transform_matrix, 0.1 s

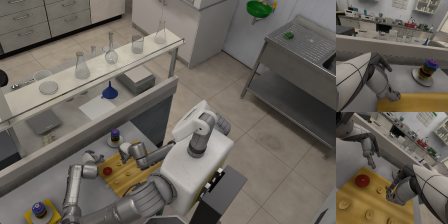R 467 -32 100, 0 0 -100, 98 -20 0, 5, tips 16 36 134, 16 68 136, 7 47 72, -11 45 64. L 598 53 72, 4 -68 -73, -100 -8 3, 45, tips 12 -9 134, 16 -93 136, 7 -47 81, -11 -43 72. Camera -155 612 1523, 35 -58 -74, -77 -63 13
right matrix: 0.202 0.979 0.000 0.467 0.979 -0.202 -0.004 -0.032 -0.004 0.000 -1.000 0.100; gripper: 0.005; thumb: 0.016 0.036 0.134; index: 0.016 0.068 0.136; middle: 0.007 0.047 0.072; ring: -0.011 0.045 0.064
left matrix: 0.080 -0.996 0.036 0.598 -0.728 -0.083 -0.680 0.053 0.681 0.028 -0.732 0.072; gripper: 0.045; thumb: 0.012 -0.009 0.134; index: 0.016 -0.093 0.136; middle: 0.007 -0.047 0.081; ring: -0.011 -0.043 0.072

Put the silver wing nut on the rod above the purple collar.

right matrix: 0.124 0.992 -0.003 0.509 0.992 -0.124 -0.004 -0.065 -0.004 -0.002 -1.000 0.115; gripper: 0.000; thumb: 0.017 0.043 0.133; index: 0.017 0.059 0.134; ring: -0.011 0.044 0.065
left matrix: 0.045 -0.999 -0.013 0.619 -0.738 -0.024 -0.674 0.005 0.673 0.039 -0.738 0.066; gripper: 0.044
